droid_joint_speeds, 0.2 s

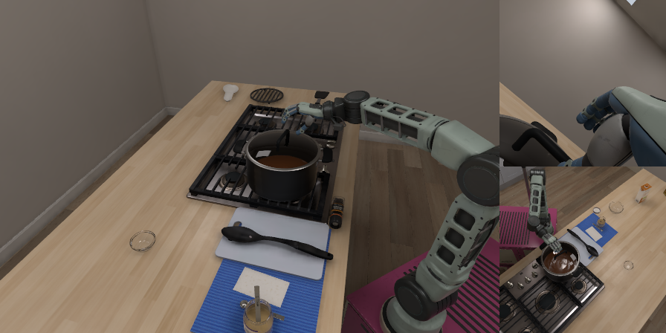R joints 91 -8 2 105 78 46 -85, 428 -587 285, 47 -42 -78, 57 -54 63, 49, tips 12 6 105, 18 67 106, 4 67 105, -11 67 102, -23 69 92. Camera 984 215 823, -36 -72 -59, -89 46 -3

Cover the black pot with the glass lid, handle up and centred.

[0.03, -0.10, -0.12, -0.43, -0.45, 0.29, 0.63, 0.30, -0.001, -0.018, 0.000, 0.000, 0.026, 0.000, 0.000, 0.025, 0.000, 0.000, 0.025, 0.000, -0.002, 0.017, -0.002]
